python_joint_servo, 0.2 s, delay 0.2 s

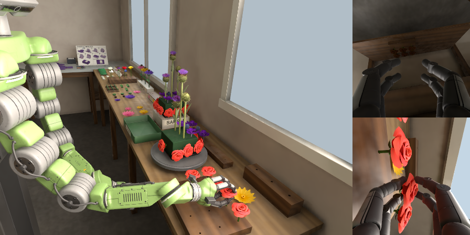R joints 19 19 12 72 57 -48 -34, 770 -306 953, 94 17 -29, 29 6 96, 14, tips 19 -16 146, 18 13 146, -18 14 146, -18 -14 146. L joints -53 -18 35 63 -23 -82 1, 448 -14 709, 69 20 -70, -10 98 18, 44, tips 19 30 146, 18 -30 147, -18 -30 147, -18 30 146. Torso joints 695. Base. Camera 392 -894 1530, 24 88 -40, 97 -25 4
right.servo_j([0.324, 0.327, 0.209, 1.258, 1.001, -0.839, -0.585])
right.gripper.move(0.014)
right.move_thumb(0.019, -0.016, 0.146)
right.move_index(0.018, 0.013, 0.146)
right.move_middle(-0.018, 0.014, 0.146)
right.move_ring(-0.018, -0.014, 0.146)
left.servo_j([-0.933, -0.320, 0.617, 1.107, -0.398, -1.424, 0.020])
left.gripper.move(0.044)
left.move_thumb(0.019, 0.030, 0.146)
left.move_index(0.018, -0.030, 0.147)
left.move_middle(-0.018, -0.030, 0.147)
left.move_ring(-0.018, 0.030, 0.146)
torso.move(0.695)
base.move(0.000, 0.000, 0.000)

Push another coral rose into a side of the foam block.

right.servo_j([0.351, 0.334, 0.313, 1.403, 1.101, -1.272, -0.508])
right.gripper.move(0.000)
right.move_thumb(0.019, -0.009, 0.143)
right.move_index(0.018, 0.002, 0.142)
right.move_middle(-0.018, 0.001, 0.142)
right.move_ring(-0.018, -0.002, 0.142)
left.servo_j([-0.933, -0.341, 0.661, 1.084, -0.397, -1.424, 0.020])
left.move_thumb(0.019, 0.031, 0.146)
left.move_ring(-0.018, 0.031, 0.146)
torso.move(0.692)
